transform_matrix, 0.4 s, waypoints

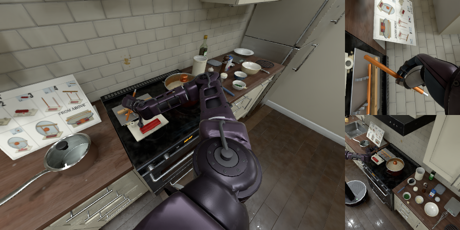R 565 -295 147, 57 -50 -65, 81 48 34, 7, tips 13 31 105, 20 50 105, 6 50 106, -8 35 47, -18 34 43. Base. Camera 99 -66 577, 41 -53 -74, -79 -61 0
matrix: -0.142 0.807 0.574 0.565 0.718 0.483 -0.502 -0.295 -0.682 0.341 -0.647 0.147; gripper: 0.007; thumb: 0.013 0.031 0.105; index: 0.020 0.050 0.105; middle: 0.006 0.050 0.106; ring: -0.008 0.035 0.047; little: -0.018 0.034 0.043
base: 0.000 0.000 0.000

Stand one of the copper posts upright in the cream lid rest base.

matrix: -0.168 0.643 0.747 0.553 0.365 0.745 -0.559 -0.262 -0.916 0.179 -0.360 0.173; gripper: 0.000; thumb: 0.014 0.046 0.099; index: 0.018 0.043 0.102; middle: 0.005 0.041 0.102; ring: -0.009 0.034 0.048; little: -0.018 0.035 0.043
base: 0.000 0.000 -0.001
